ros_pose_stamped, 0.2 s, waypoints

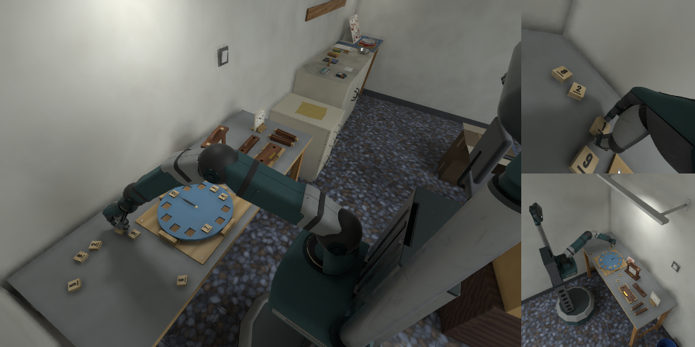R 740 226 31, -1 4 -100, 97 24 0, 15, tips 15 24 124, 15 64 126, 7 44 64. Base. Camera 70 435 847, 34 -65 -68, -84 -54 9
pose: {position: {x: 0.7402, y: 0.2261, z: 0.0307}, orientation: {x: -0.618, y: -0.786, z: -0.013, w: 0.018}}
gripper: {position: 0.0151}
thumb: {thumb_x: 0.0151, thumb_y: 0.0236, thumb_z: 0.1243}
index: {index_x: 0.0150, index_y: 0.0637, index_z: 0.1258}
middle: {middle_x: 0.0068, middle_y: 0.0437, middle_z: 0.0637}
base: {forward: 0.0000, left: 0.0000, turn_left: 0.000}

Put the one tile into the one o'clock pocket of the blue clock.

pose: {position: {x: 0.7398, y: 0.2232, z: 0.0656}, orientation: {x: -0.617, y: -0.787, z: -0.012, w: 0.018}}
gripper: {position: 0.0004}
thumb: {thumb_x: 0.0160, thumb_y: 0.0327, thumb_z: 0.1226}
index: {index_x: 0.0164, index_y: 0.0540, index_z: 0.1233}
middle: {middle_x: 0.0068, middle_y: 0.0445, middle_z: 0.0624}
base: {forward: 0.0001, left: 0.0000, turn_left: 0.000}
